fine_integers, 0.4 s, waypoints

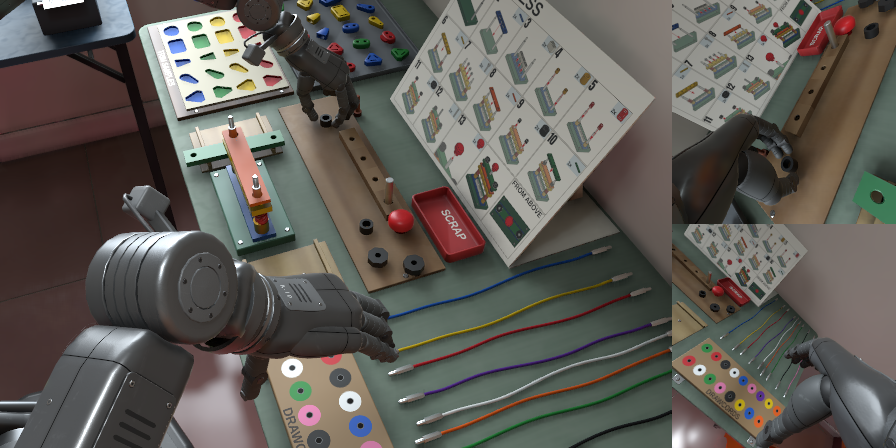R 439 -255 246, 0 0 -100, 97 25 0, 96, tips 15 -12 123, 21 106 124, 4 106 125, -13 107 122, -28 104 102. L 612 334 23, 0 0 -100, -87 50 0, 27, tips 15 -27 124, 24 -67 125, 6 -70 124, -10 -40 66, -21 -40 59. Camera 377 -574 784, 18 64 -74, 96 -28 -1
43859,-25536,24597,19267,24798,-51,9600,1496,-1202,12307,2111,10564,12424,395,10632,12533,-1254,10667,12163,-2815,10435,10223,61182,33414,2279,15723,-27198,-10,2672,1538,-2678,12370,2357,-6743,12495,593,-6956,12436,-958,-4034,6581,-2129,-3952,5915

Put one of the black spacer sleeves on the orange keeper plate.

43857,-25536,24607,19262,24794,-44,9600,1492,-1200,12307,2113,10562,12425,393,10631,12533,-1256,10665,12164,-2816,10434,10224,61212,33396,2211,15730,-27213,5,2944,1515,-2602,12443,2351,-6730,12511,595,-6807,12518,-968,-4033,6662,-2133,-3852,5918
